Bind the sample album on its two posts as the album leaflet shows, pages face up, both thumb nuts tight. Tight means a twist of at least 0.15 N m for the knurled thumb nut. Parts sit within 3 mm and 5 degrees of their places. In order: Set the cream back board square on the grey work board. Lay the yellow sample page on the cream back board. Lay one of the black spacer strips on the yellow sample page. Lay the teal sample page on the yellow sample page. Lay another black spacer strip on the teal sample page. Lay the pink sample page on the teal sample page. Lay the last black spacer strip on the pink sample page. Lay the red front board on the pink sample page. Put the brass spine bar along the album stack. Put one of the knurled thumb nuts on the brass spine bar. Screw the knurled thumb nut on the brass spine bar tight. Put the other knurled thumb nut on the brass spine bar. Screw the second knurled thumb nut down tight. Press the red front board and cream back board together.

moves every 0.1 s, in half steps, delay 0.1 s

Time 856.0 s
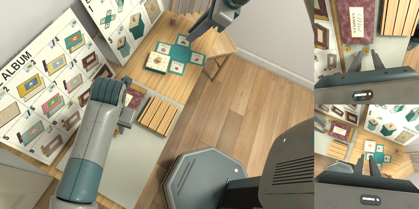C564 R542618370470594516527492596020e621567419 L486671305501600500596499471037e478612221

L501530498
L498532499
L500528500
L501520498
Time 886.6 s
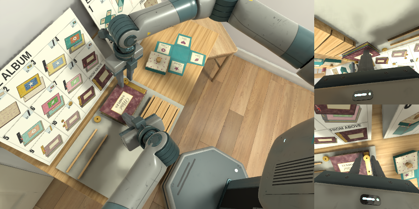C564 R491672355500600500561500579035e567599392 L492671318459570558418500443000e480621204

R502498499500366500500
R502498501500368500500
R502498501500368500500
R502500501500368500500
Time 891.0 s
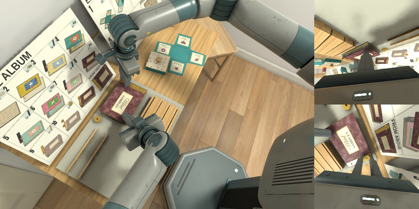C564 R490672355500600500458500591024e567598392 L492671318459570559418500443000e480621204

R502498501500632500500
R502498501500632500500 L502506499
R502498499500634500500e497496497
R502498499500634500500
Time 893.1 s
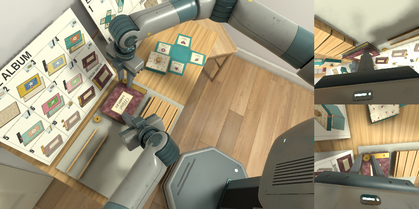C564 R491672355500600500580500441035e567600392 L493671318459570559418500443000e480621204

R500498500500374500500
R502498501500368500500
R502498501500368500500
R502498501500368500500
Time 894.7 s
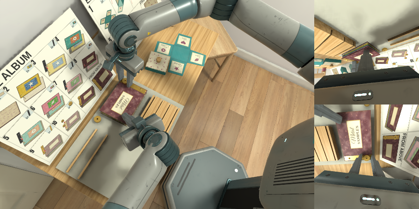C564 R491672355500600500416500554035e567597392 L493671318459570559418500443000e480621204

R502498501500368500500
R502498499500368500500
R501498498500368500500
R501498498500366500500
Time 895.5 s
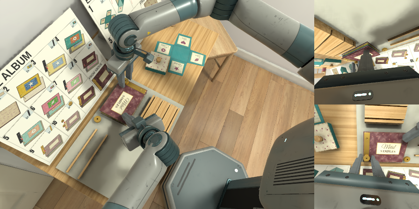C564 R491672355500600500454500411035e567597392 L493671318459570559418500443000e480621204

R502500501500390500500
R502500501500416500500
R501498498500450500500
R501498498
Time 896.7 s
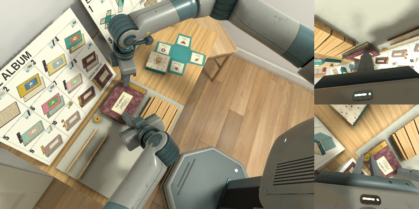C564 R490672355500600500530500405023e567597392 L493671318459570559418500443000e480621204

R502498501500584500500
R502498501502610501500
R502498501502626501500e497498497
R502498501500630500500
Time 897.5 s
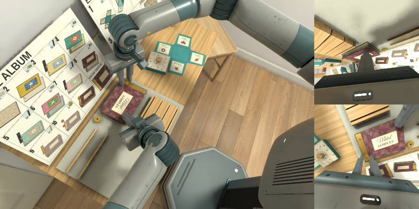C564 R491672355500600500413500450023e567597392 L493671318459570558418500443000e480621204

R502498499500634500500
R502498499500632500500
R501498498500632500500
R501498498500632500500e493500494
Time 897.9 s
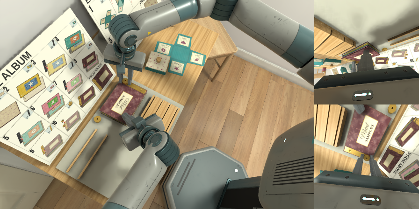C564 R491672355500600500405500530023e567598392 L493671318459570558418500443000e480621204

R501498498500632500500
R501498498500632500500
R502498501500634500500
R502498501500634500500
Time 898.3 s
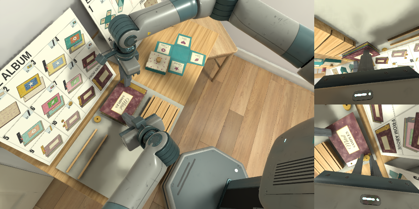C564 R491672355500600500457500590023e567598392 L493671318459570558418500443000e480621204

R502498501500634500500
R502498501500632500500
R502498501500632500500e497502497
R502498501500634500500
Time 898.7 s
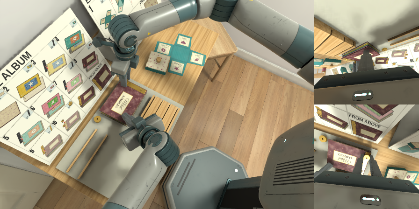C564 R491672355500600500538500593023e567599392 L493671318459570559418500443000e480621204

R502498501500634500500
R502498501500634500500
R502498501500632500500
R502498501500632500500
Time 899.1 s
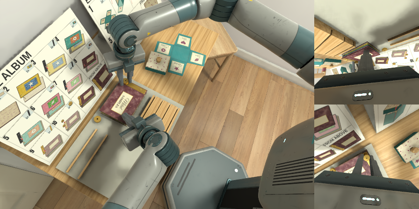C564 R491672355500600500594500534023e567599392 L493671318459570559418500443000e480621204

R502498501500632500500
R502498501500630500500e497500497
R502498501500610500500
R502498501500586500512
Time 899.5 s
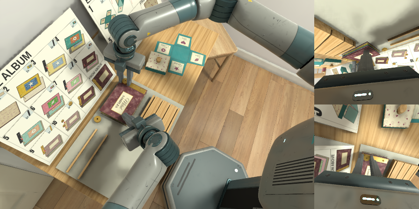C564 R490672355500600500590500456023e567600392 L493671318459570559418500443000e480621204

R502498501500550500500
hold
R502498499500506500500
hold
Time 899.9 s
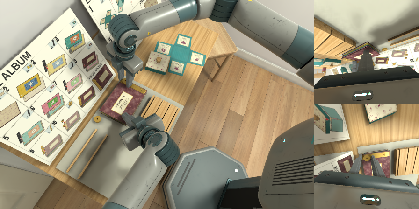C564 R491672355500600500573500431035e567600392 L493671318459570559418500443000e480621204

hold
hold
R502498501500476500500
R502498501500450500500
R500500500500416500500
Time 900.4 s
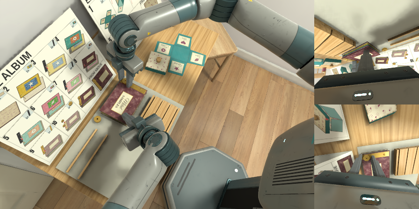C564 R491672355500600500575500434035e567600392 L493671318459570559418500443000e480621204

R500500500500390500500
R500498500500374500500
R502498501500368500500
R502498499500368500500
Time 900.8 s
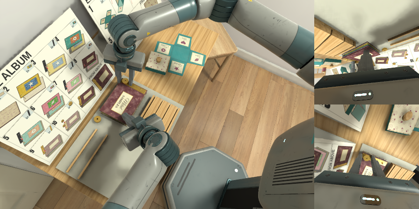C564 R490672355500600500599500489035e567599392 L493671318459570559418500443000e480621204

R502498499499368502500
R502498501499368502500
R502498501500366500500
R502500501500366500500
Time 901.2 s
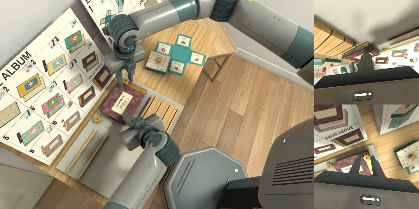C564 R491672355500600500576500566035e567599392 L493671318459570559418500443000e480621204

R501498498500368500500
R502498501500368500500
R502498501500368500500
R502500501500368500500
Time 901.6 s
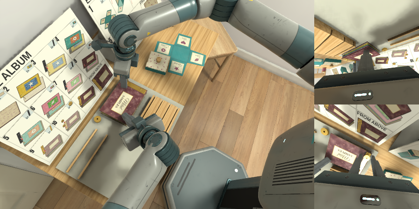C564 R491672355500600500503500600035e567599392 L493671318459570559418500443000e480621204

R502500501500368500500e497496497
R502498501500366500500
R502498501500366500500
R502498499500368500500
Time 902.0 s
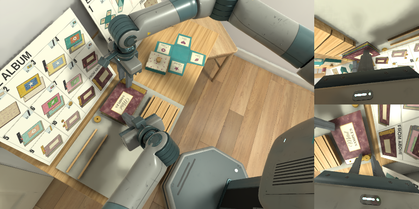C564 R491672355500600500428500570035e567598392 L493671318459570559418500443000e480621204

R501498498500368500500
R500498500500368500500
R500498500500368500500
R502498501500368500500
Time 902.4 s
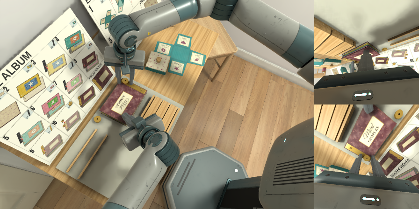C564 R490672355500600500400500494035e567598392 L493671318459570559418500443000e480621204

R502498501500368500500
R502498499500366500500
R502498499500366500500
R502498499500368500500
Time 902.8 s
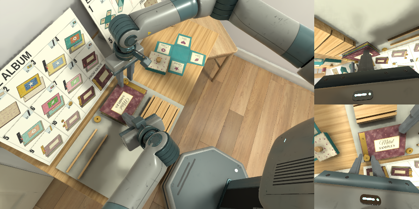C564 R491672355500600500437500423035e567597392 L493671318459570559418500443000e480621204

R502500501500372500500
R502500501500390500500
R502500501500416500500
R500498500502450501500
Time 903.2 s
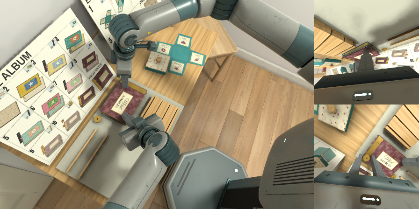C564 R491672355500600499510500401035e567597392 L493671318459570559418500443000e480621204

hold
hold
R502498499500500500465
hold
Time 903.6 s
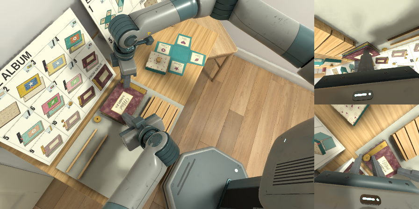C564 R490672355500600500532500405035e567597392 L493671318459570559418500443000e480621204

hold
hold
R502498501500504500500
R502498501500522500500
R502498501500546500500
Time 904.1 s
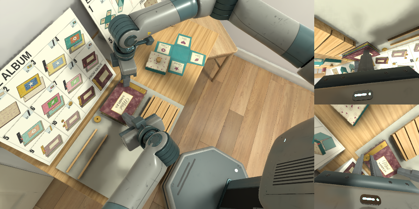C564 R490672355500600500531500405023e567597392 L493671318459570559418500443000e480621204

R502498501500580500500
R502498501500606500500e497496497
R502498501500620500500
R502498501500624500500
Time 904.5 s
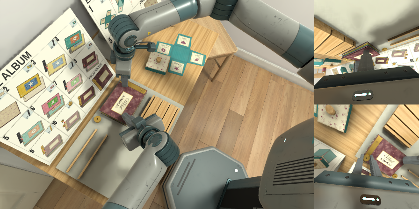C564 R490672355500600500489500401023e567597392 L493671318459570559418500443000e480621204

R502498499500626500500
R502498499500628500500
R502498499500628500500
R502498499500626500500
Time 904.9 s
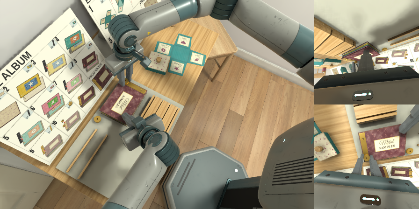C564 R491672355500600500422500437023e567597392 L493671318459570559418500443000e480621204

R502498501500626500500
R502498501500626500500
R502498501500628500500
R500498500500628500500
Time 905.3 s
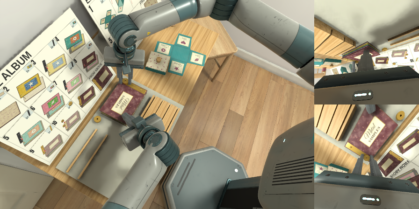C564 R491672355500600500401500510023e567598392 L493671318459570559418500443000e480621204

R500498500500628500500
R500498500500628500500
R500498500499628502500
R500498500500626500500e497496497
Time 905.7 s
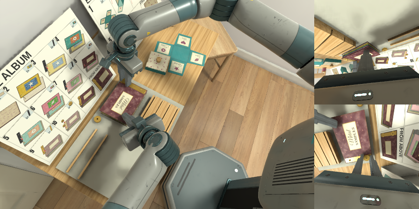C564 R491672355500600500438500578023e567598392 L493671318459570559418500443000e480621204

R502498501500628500500
R502498501500628500500
R502498501502630501500
R502498499502628501500
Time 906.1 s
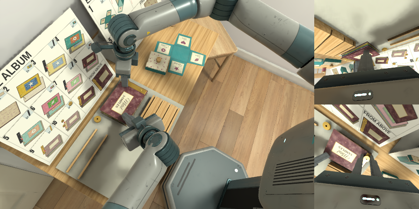C564 R490672355500600500511500599024e567598392 L492671318459570559418500443000e480621204

R503498497500628500500
R501498498500628500500
R501498496500628500500
R499498498500624500500
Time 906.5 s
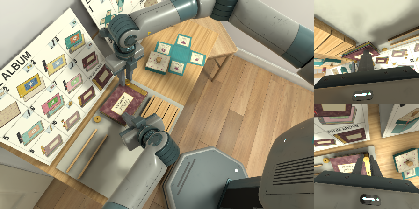C564 R491672355500600500578500562024e567598392 L493671318459570559418500443000e480621204

R499498498499608502500
R501498498499582502500
R501498498499550502500
hold
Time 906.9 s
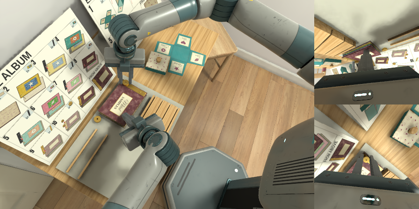C564 R491672355500600500600500501024e567599392 L493671318459570559418500443000e480621204

R498498499500508500500
hold
hold
R500498500500530500500
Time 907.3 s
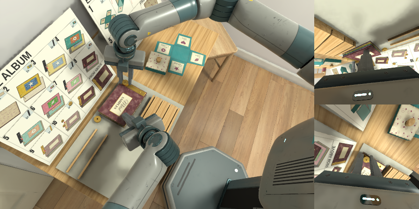C564 R491672355500600500600500490024e567599392 L493671318459570559418500443000e480621204

R500498500500554500500
R501498498499550502500
hold
hold
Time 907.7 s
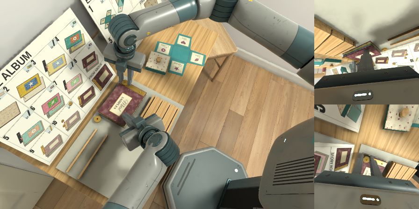C564 R491672355500600500595500469024e567600392 L493671318459570559418500443000e480621204

hold
R498498499500502500500
hold
hold
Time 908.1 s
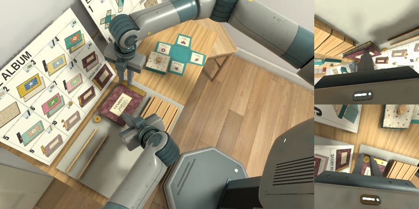C564 R491672355500600500594500465023e567600392 L493671318459570559418500443000e480621204

R500498500500502500512
hold
hold
hold
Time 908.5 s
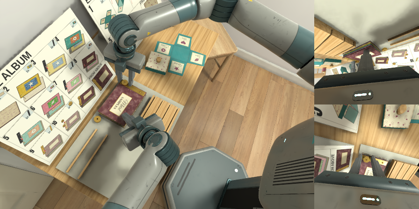C564 R491672355500600500594500465035e567600392 L493671318459570559418500443000e480621204

R502500501
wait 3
R502484499
R499468496
R492454483500498500500
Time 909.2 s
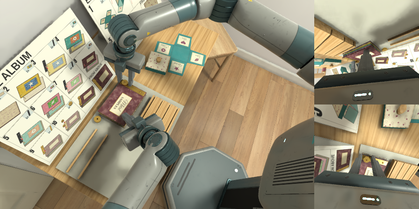C564 R491672355500600500593500464035e567599392 L492671318459570559418500443000e480621204

R481454465
R465466438500496500500
R451486416500496500500
R443504399500494500500
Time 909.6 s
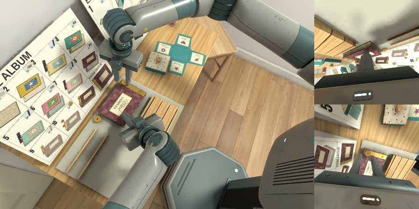C564 R487664349500600500594500466035e563595388 L493671318459570559418500443000e480621204

R439512393501494502500
R437516391501494502500
R441516394499494502500
R447520406
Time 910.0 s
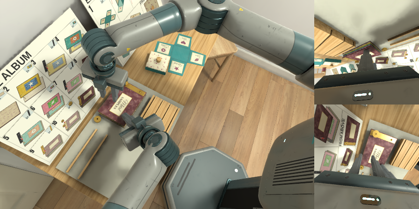C564 R476666331500600500595500469035e551596372 L492671318459570559418500443000e480621204

R459524426499496502500
R473524455
R488520478
R498512493
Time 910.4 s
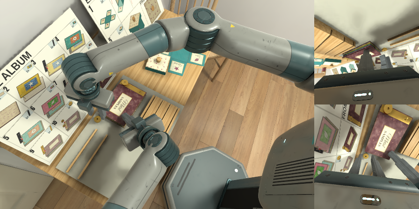C564 R468670316501600500596499471035e543599356 L492671317459570559418500443000e480621204

hold
R502500501
hold
hold
hold
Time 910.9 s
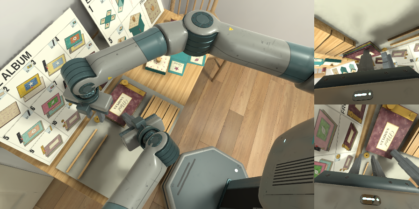C564 R468672315500600500596500472035e543600355 L492671318459570559418500443000e480621204

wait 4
R503498503
hold
hold
hold
R502510501
R501520502
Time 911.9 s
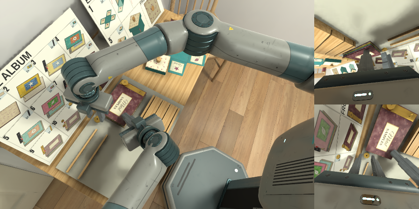C564 R468672315500600500596500472035e543600355 L492671318459570559418500443000e480621204

R503530503
R501532502
R504528501
R504520501
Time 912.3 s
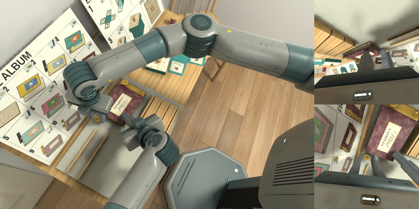C564 R468676316500600500596500472035e543602355 L492671318459570559418500443000e480621204

R502510501
R502502501
hold
R502498501500500500465
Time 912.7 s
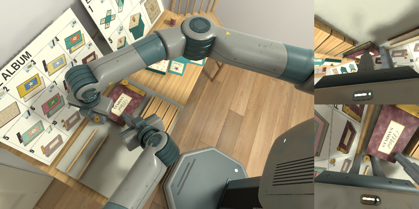C564 R468679316500600500596500472035e543604355 L492671318459570559418500443000e480621204

hold
hold
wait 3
R504484501
R507468504
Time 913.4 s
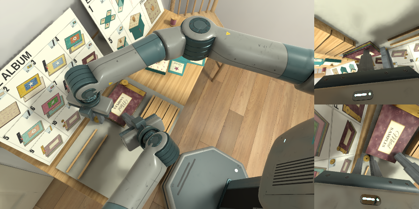C564 R468679316500600500596500471024e543604354 L492671318459570559418500443000e480621204

R514438510500492500500
R524416517500484500500
R534394526500470500500
R545386533501460498500
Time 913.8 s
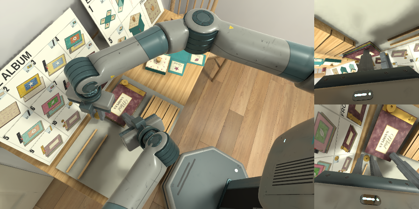C564 R469670317500600500597500476024e544599358 L492671318459570559418500443000e480621204

R554394544501454498500
R566410554499454498500
R582438565499454498500
R590464571499452498500
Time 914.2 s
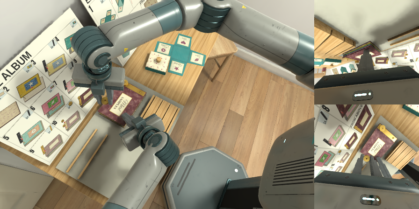C564 R478652324499600500600501501024e550588370 L492671318459570559418500443000e480621204

R590500571501452498500
R585534568501452498500
R573566558499454498500
R563582549499454498500
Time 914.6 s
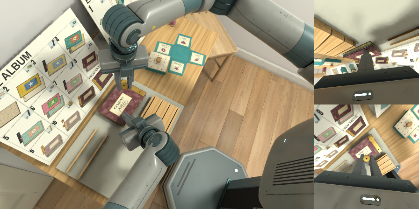C564 R493650337499600500595501530024e562588387 L493671318459570559418500443000e480621204

R548576536501462498500
R533554524500466500500
R517528513500460500500
R509512505500444500500
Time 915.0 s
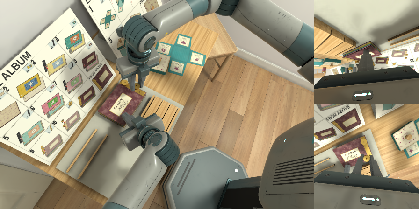C564 R502663344500600500585500553024e570596395 L493671318459570559418500443000e480621204

R504502501500416500500
R502500501500392500500
R500498500500376500500e500492500
R500498500500370500500
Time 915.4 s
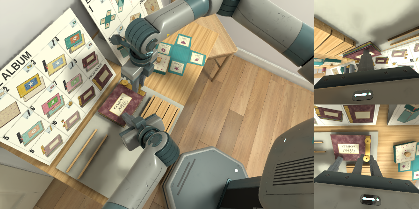C564 R503664345500600500551500586024e571597396 L493671318459570559418500443000e480621204

R501498498500368500500
R502498499500368500500
R502498501500368500500
R502498501500370500500
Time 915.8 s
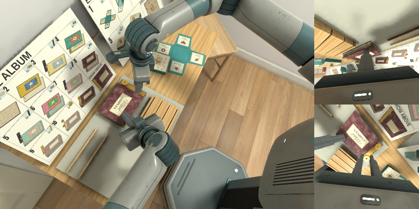C564 R503664345500600500472500596024e571595396 L493671318459570559418500443000e480621204

R502498501498370499500
R502498499498368499500
R502498501500368500500
R502500501500368500500
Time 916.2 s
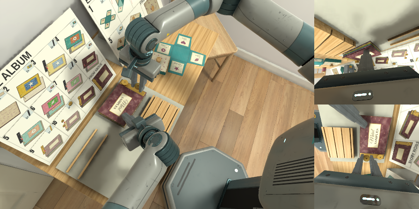C564 R503664345500600500411500545024e571595396 L493671318459570559418500443000e480621204

R502500501500368500500
R501498498500368500500
R501498498500368500500
R500498500500368500500e497496497
